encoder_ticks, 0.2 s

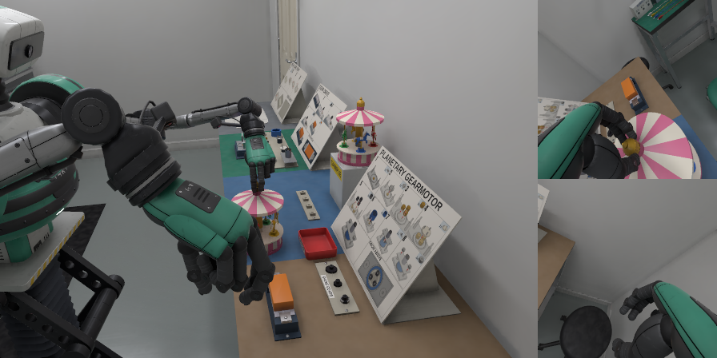R joints 133 77 -109 102 -98 78 -146, 498 -401 1210, -1 -1 -100, 98 -18 0, 34, tips 15 22 124, 24 72 126, 6 71 125, -10 40 66, -21 39 60. L joints 46 55 -33 87 96 -84 -60, 495 284 996, 2 0 -100, -22 97 0, 18, tips 15 -30 124, 24 -63 126, 7 -63 125, -10 -41 57, -21 -39 52. Torso joints 322. Base. Camera 561 -768 1512, -3 90 -43, 100 1 -4
3563,2928,812,3205,931,2936,385,34,15,22,124,24,72,126,6,71,125,-10,40,66,-21,39,60,2571,2675,1676,3038,3136,1097,1369,18,15,-30,124,24,-63,126,7,-63,125,-10,-41,57,-21,-39,52,322,0,0,2048

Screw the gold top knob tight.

3563,2927,813,3204,931,2937,385,34,15,22,124,24,72,126,6,71,125,-10,40,65,-21,39,60,2677,2579,1620,2884,3145,908,1105,3,15,-37,122,23,-58,124,7,-59,124,-10,-41,57,-21,-40,52,322,0,0,2048
